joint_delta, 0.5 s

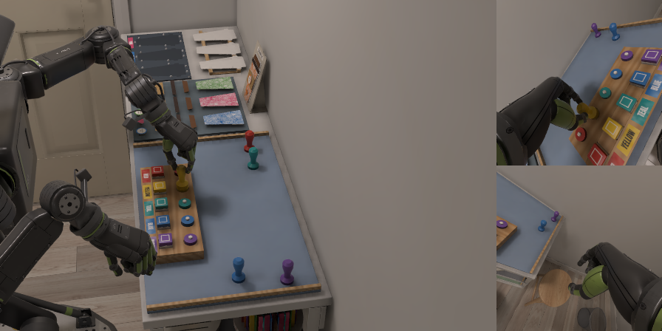R joints 107 99 -72 134 -93 89 -138, 324 -382 1029, 0 0 -100, 99 -13 0, 27, tips 15 18 124, 15 76 126, 6 43 74, -10 40 66, -22 39 59. L joints 89 43 -87 120 63 -67 52, 457 70 909, 1 -2 -100, -86 51 -1, 10, tips 15 -29 124, 15 -64 125, 6 -45 62, -10 -42 56, -22 -42 51. Torso joints 334. Base. Camera 368 -1354 2046, 14 77 -62, 98 -17 1

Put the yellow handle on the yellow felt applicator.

R500501499501499499500499t500500500i501500500m500500499r500500500l500500500 L520500498500519496499517t500512500i500488500m500501505r500502502l501502502 B500500500
